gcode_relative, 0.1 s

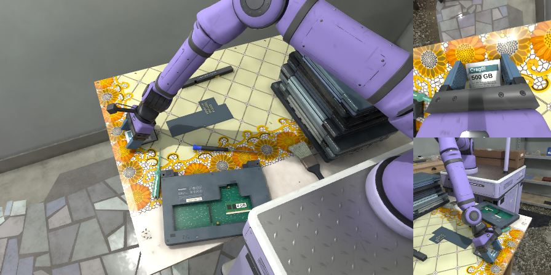R 774 484 22, 0 60 -80, 100 -1 0, 69. Camera 214 471 798, 50 -24 -83, -39 -92 4

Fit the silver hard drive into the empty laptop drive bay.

G91 G1 X0.4 Y0.0 Z3.0 A0.0 B0.0 C0.0 S59.6
